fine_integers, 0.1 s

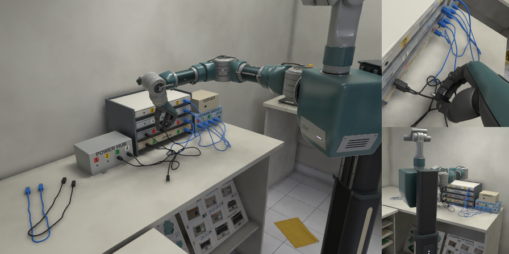R 520 -413 158, 28 -4 -96, -80 -56 -21, 8, tips 15 36 124, 23 59 125, 6 59 125, -10 43 56, -22 42 51. Base. Camera 590 757 639, -15 -91 -38, -99 17 -1
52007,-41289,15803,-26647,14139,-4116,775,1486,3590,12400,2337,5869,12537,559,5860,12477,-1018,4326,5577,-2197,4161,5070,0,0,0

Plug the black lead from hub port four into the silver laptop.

52013,-41297,15795,-26630,14161,-4123,0,1684,5300,11805,2237,5071,12238,567,5062,12078,-1031,4353,5564,-2142,4122,5094,1,2,-3
